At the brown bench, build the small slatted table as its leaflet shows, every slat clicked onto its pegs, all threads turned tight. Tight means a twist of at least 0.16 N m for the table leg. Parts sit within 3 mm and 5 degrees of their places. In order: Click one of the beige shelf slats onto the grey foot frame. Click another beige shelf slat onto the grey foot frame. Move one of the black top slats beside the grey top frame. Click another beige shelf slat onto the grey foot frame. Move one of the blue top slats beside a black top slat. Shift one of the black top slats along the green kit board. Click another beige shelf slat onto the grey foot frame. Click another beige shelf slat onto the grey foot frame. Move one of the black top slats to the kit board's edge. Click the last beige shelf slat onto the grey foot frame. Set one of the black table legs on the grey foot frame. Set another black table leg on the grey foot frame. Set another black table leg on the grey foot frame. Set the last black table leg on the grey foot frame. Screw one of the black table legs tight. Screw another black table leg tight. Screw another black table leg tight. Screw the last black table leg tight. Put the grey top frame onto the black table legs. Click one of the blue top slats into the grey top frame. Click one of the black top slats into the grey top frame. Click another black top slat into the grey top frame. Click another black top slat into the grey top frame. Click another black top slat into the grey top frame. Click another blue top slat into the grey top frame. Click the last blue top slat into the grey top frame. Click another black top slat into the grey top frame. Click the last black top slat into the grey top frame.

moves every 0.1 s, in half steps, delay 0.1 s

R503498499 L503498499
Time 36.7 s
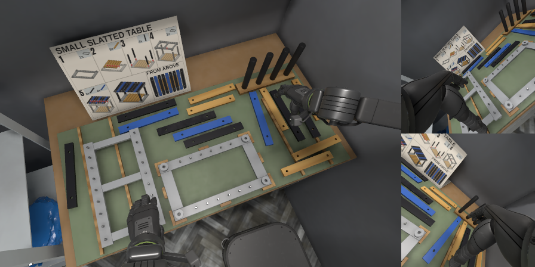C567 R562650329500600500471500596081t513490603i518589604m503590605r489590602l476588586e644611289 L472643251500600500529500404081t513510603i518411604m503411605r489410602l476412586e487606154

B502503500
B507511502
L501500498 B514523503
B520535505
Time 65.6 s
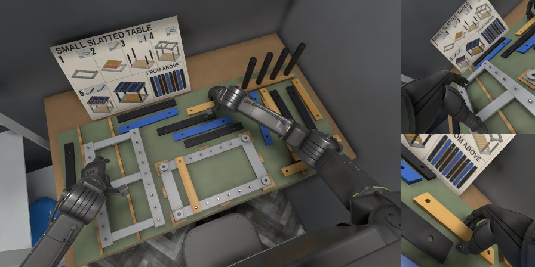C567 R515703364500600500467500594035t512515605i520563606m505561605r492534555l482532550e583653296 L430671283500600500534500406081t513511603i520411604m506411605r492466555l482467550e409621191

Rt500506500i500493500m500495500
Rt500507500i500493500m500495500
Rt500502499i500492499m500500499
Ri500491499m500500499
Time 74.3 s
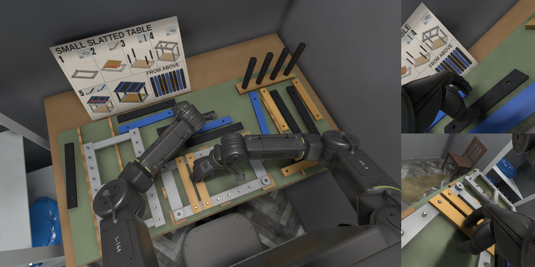C567 R503698288507600503406508467036t513514605i520563605m505564605r492533555l482532550e595652296 L487695344500600500534500406038t513486604i520435605m505435605r492466556l482467550e450643260

R524472515502516494500 L497546497
R537468526501528498500i500499500m500499500 L499542496
R550476533500538500500i499498500m500497500 L502530494
R555486537500544500500
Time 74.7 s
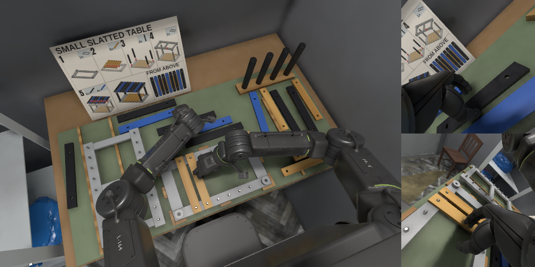C567 R508694291509600502403510477037t513515605i521565606m505566606r492533555l482532550e598651297 L486702344500600500534500406038t513486604i520435605m505435605r492466556l482467550e452646259

R556492539500546500500 L500504500
R557496542500548500500 L498502506
R557496542501548503500 L497500509
R557496542501548503500 L497498509
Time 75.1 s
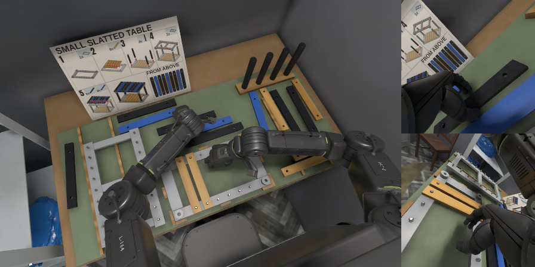C567 R517693298509600499400509503035t513515605i520564606m505563606r492533555l482532550e609649294 L486703344500600500534500406039t513486604i520435605m505435605r492466556l482467550e452646259

R555496541502546501500 L496498505
R555496541500546500500
R555496541500546500500 L499500496
R556496539502546501500 L501502492t500498500
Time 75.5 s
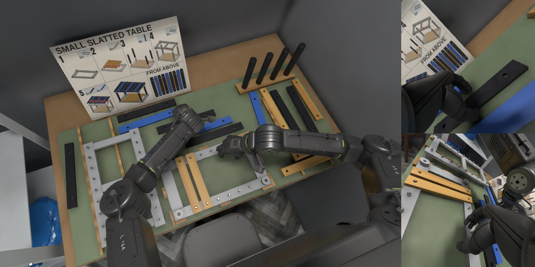C567 R526692305508600497405508529035t513515605i520564606m505563606r492533555l482532550e618647290 L486703346500600500534500406039t513487604i520435605m505435605r492466556l482467550e453646260

R557496542502546501500
R557496542502548501500 L500504494t500499500
R557496542502548501500
R556496539502548501500 Lt500501500
